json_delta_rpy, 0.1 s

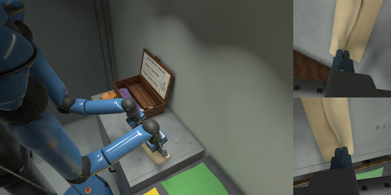R 503 -197 64, 28 2 -96, 96 9 28, 2. L 485 -23 65, 29 2 -96, -95 -9 -29, 2. Base. Camera 171 -632 880, 38 66 -65, 87 -50 0

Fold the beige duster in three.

{"right": {"position": {"x": -6.0, "y": -0.4, "z": -4.5}, "rotation": {"roll": 0.2, "pitch": -1.1, "yaw": 0.0}, "grip": 0.00}, "left": {"position": {"x": -5.6, "y": -0.9, "z": -4.7}, "rotation": {"roll": 0.2, "pitch": -1.2, "yaw": 0.0}, "grip": 0.05}}
